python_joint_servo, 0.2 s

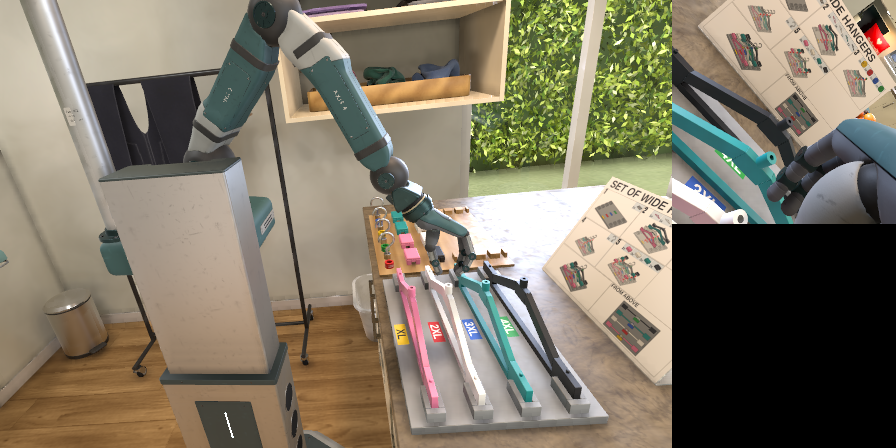R joints 100 32 122 -11 -16, -30 -510 186, -17 0 -99, 3 -100 0, 23, tips 15 28 125, 21 66 126, 4 65 126. Torso joints 852. Base. Camera -730 -385 603, 91 13 -39, 10 -99 -10
arm.servo_j([1.754, 0.556, 2.122, -0.199, -0.274])
arm.gripper.move(0.023)
arm.move_thumb(0.015, 0.028, 0.125)
arm.move_index(0.021, 0.066, 0.126)
arm.move_middle(0.004, 0.065, 0.126)
torso.move(0.852)
base.move(0.000, 0.000, 0.000)

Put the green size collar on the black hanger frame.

arm.servo_j([1.757, 0.557, 2.120, -0.198, -0.275])
arm.move_middle(0.004, 0.066, 0.126)
base.move(0.048, -0.002, -0.092)
